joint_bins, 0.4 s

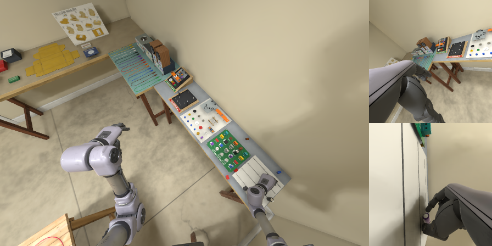R joints -31 19 67 -73 -51 84, 167 -565 29, -24 -73 -64, 87 -45 19, 13, tips 15 27 124, 22 66 126, 5 44 74, -11 40 66, -27 38 60. L joints 8 -1 139 2 -106 -9, 428 265 373, 7 6 -100, -99 15 -6, 96, tips 15 12 123, 26 -105 124, 5 -106 125, -16 -106 122, -40 -102 103. Torso joints 738. Base. Head -6 64. Camera 221 -6 930, 43 -4 -90, -10 -100 0

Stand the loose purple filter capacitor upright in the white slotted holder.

128 128 128 128 128 128 5 128 133 128 127 121 127 128 128 128 128 128 128 128 128 128 128 128 128 128 128 128 255 128 128 128 128 128 128 128 128 128 128 128 128 128 128 128 128 128 128 128 128 128
